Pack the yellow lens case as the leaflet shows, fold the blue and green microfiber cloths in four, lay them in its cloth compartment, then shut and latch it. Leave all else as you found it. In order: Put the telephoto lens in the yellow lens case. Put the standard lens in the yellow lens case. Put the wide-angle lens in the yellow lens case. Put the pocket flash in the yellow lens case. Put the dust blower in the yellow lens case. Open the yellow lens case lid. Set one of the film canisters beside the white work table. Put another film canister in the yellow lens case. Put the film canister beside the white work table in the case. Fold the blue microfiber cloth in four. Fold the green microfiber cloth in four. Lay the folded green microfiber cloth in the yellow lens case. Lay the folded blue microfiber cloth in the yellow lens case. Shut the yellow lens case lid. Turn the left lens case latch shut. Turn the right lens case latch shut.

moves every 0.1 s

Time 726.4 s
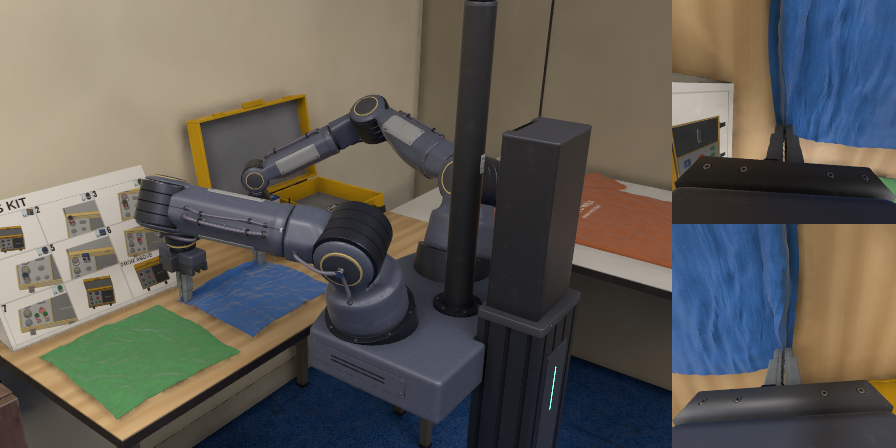C523 R457696654499600501421499562002e527603655 L419696607499600501579501438002e432610534

R506482496504500504500 L506482495503500505500e498486488
R508478493504500505500 L508478493504500505500
R510477492504500506500 L510477492504500506500
R511478492505500506500 L511478492505500506500
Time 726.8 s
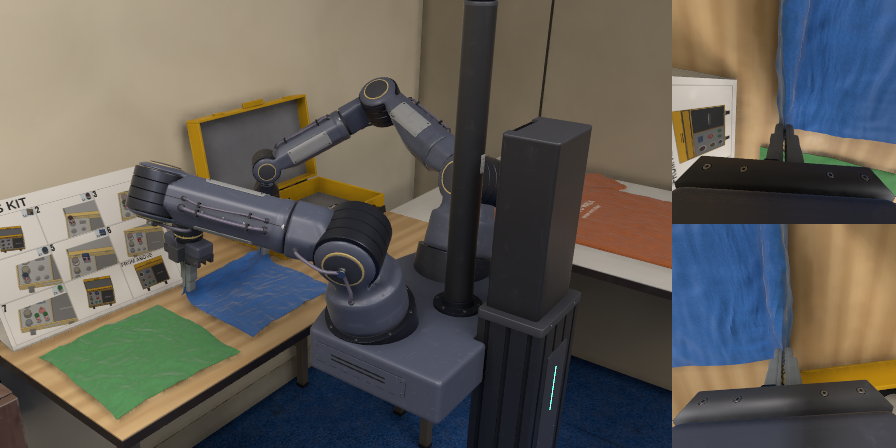C523 R460688652491599507422489561002e533593655 L423688604491599506578511439002e431602527

R512479491505500506500 L513479491505500506500
R513480489504500506500e516477499 L513480489504500505500
R515482488504500505500e516479498 L514482489504500505500
R516483487504500506500 L515483489505500506500
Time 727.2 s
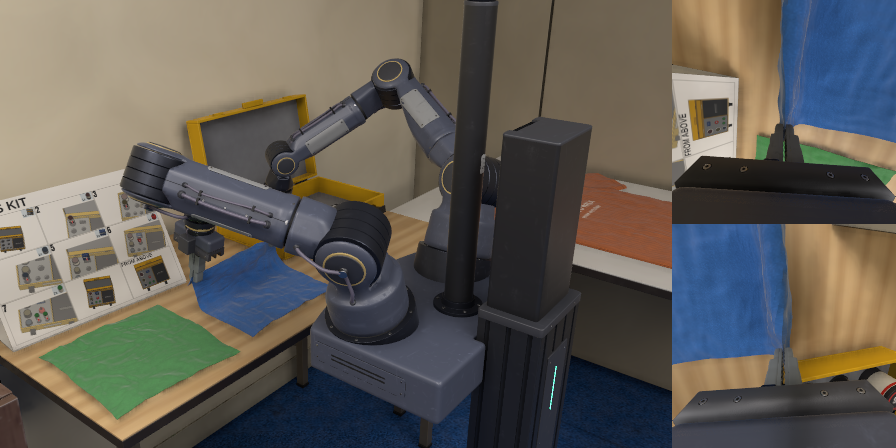C523 R465680647483598513423479560002e540582654 L428680600483598513577521440002e432593521

R517485487505500506500 L517485487505500506500
R517486487505500506500 L517486486504500506500e504484486
R517488486504500505500 L517488486504500506500
R517491486504500505500 L517491487505500505500
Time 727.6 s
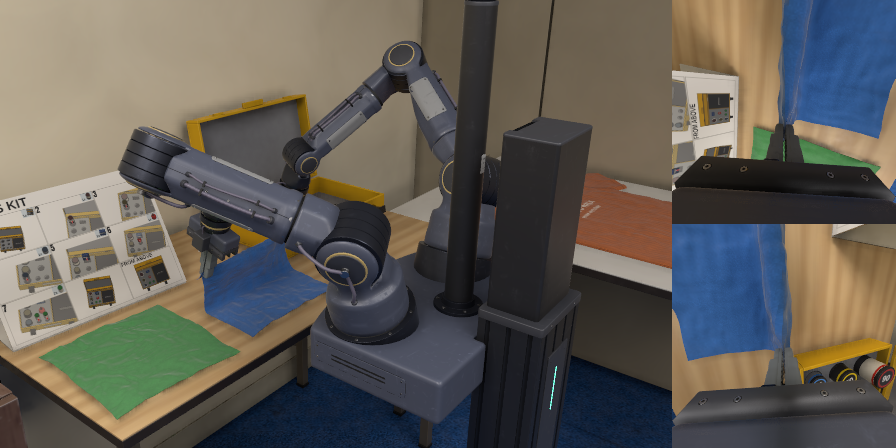C523 R472674642476595520425469559002e545572651 L435674594475595520574532441002e434585514

R518498487505500506500 L517498487505500506500
R518504486505500506500 L517504486504500506500
R518508486505500506500 L517508486504500506500
R517510487505500506500e498503501 L517510487504500506500
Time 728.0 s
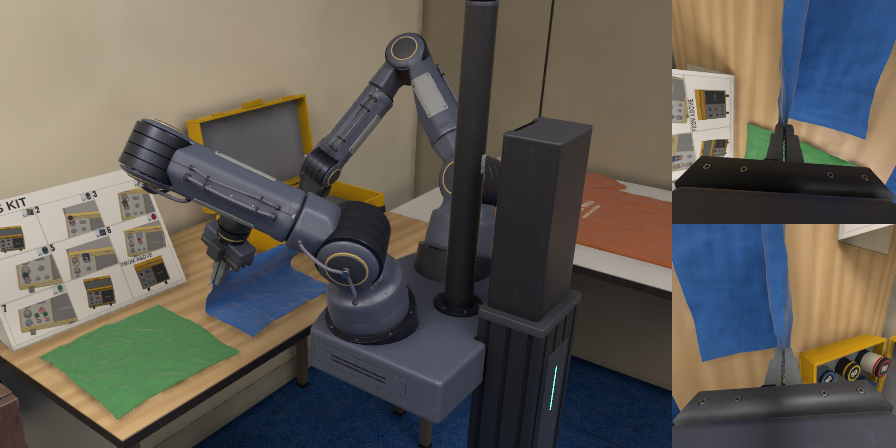C523 R479676636467591526428458556002e546567648 L442676588467591526571542444002e436581512

R517512488504500506500 L517512487504500506500
R516514488504500505500 L516514488505500506500
R515515488505500506500 L514516488505500506500
R514516489505500506500 L513517489504500506500e490525505
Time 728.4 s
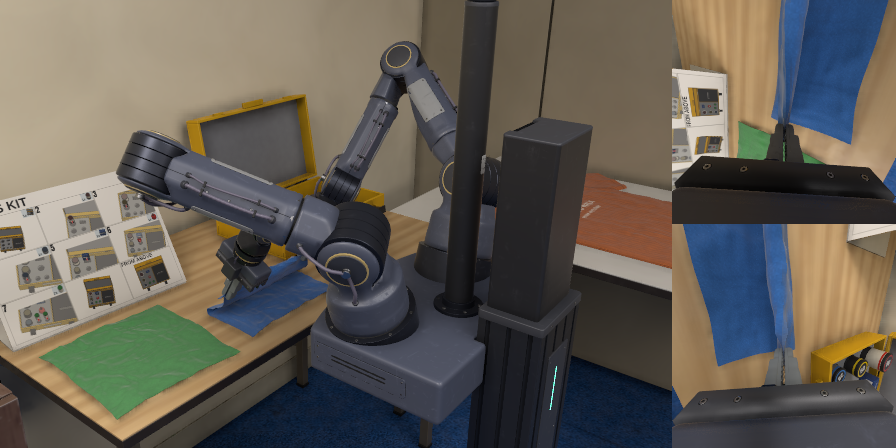C523 R486682631460586532432449552002e544572650 L448683583460586532567551447002e434586513

R513518490505500506500 L513518490504500506500
R511517492504501506500 L511516492504500505500
R506510495 L507510495503500503500
R503503498501500501500
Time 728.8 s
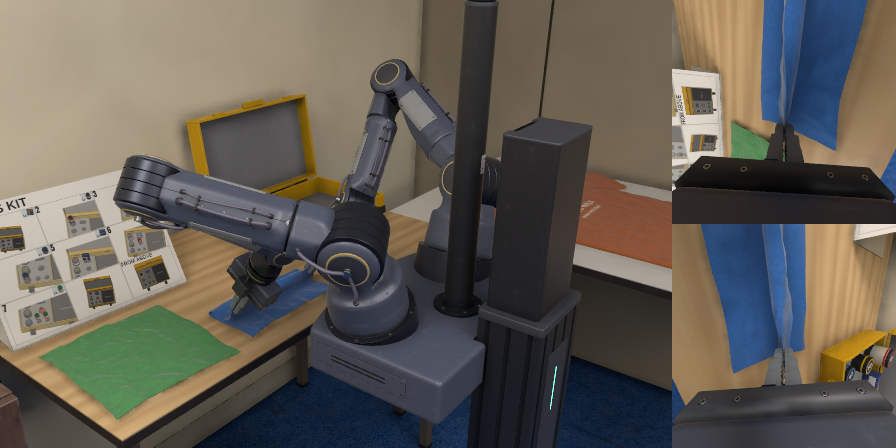C523 R489688628455582536436443551002e539582654 L452688581455582536564558450002e431596515

R501500499
hold
hold
hold
R503505498499500498500 L503505497499500498500
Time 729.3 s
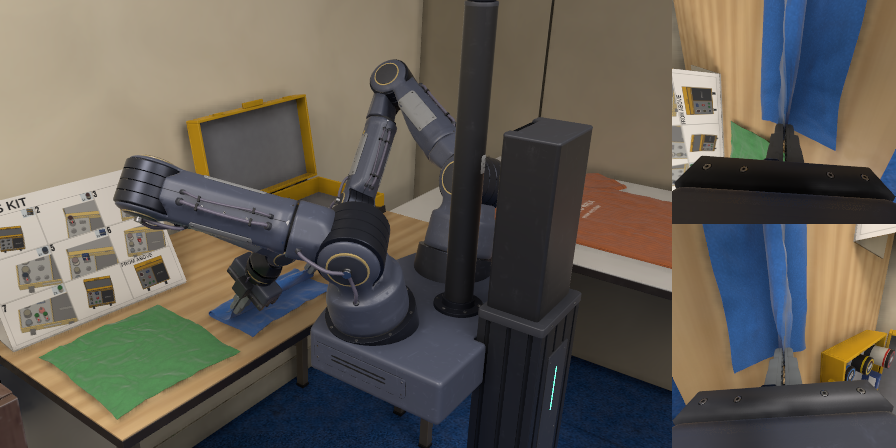C523 R489688628456582536435443550002e539583654 L452688581455582536564557449002e431597515

R505510497497500495500 L505510495497500495500
R505512496495500493500 L505513495495500493500
R504510496494500493500 L505511496494500493500
R504508497494500494500 L504508497494500494500
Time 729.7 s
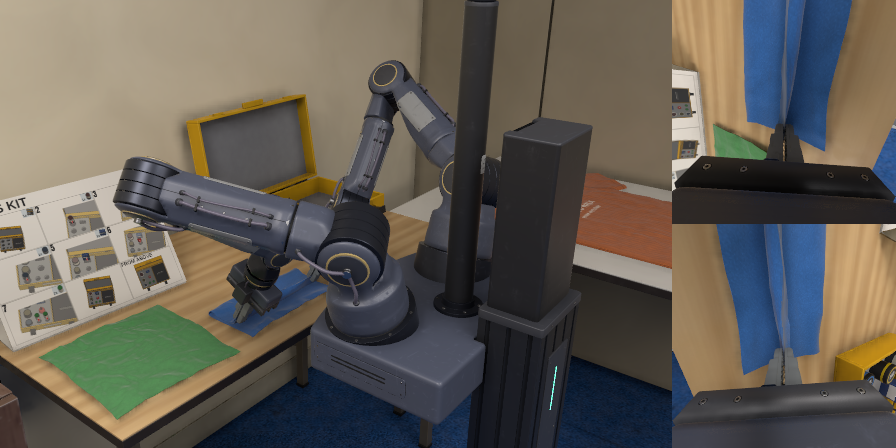C523 R491693627464588530430453554002e538583654 L453694579463588530569547446002e430597515

R503505498495500494510 L503505498495500494510
R502502499498500497509 L502502499498500496509
R501500499499500499500
hold
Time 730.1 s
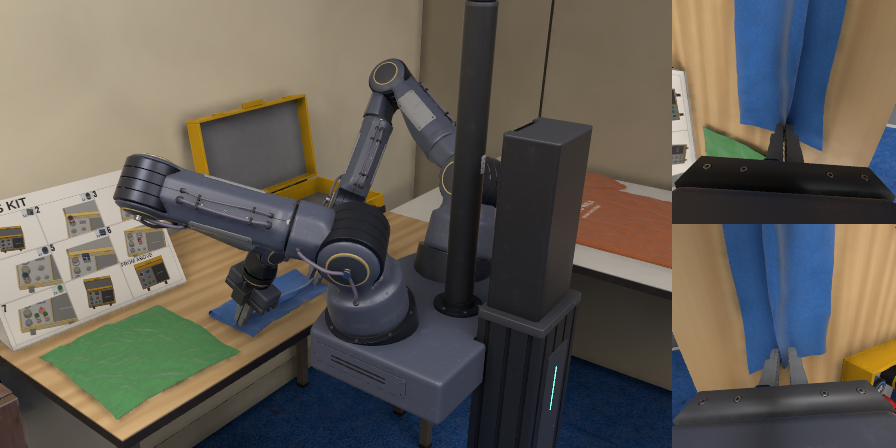C523 R491694626467591527429458556012e538582654 L454695579467591527572542444008e431596515

hold
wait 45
L501499499499500500500
R503500498499500499500 L503499497498500499500
R506500496498500497500 L505500496498500497500
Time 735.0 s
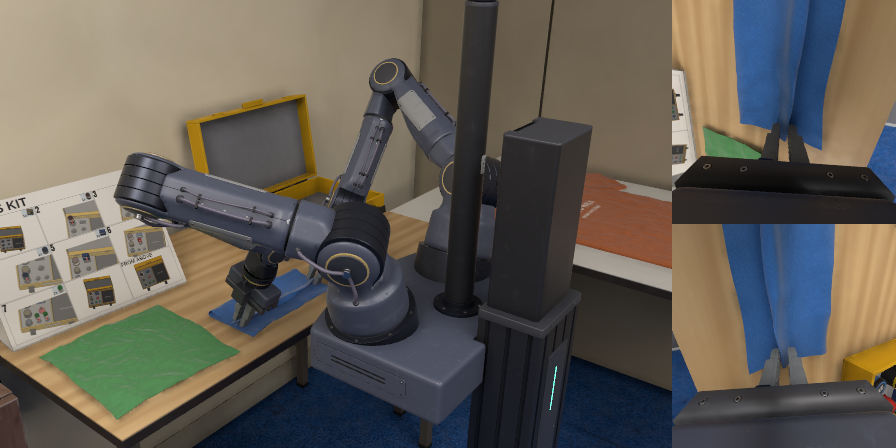C523 R492694626468591526428459556011e539582654 L454694578468591526572541444011e431595516

R508500494497500495500 L508500494497500496500
R509500493496500495500 L509500493496500495500
R510500492496500495500 L511500492496500495500
R510500493497500496500 L510500493497500496500
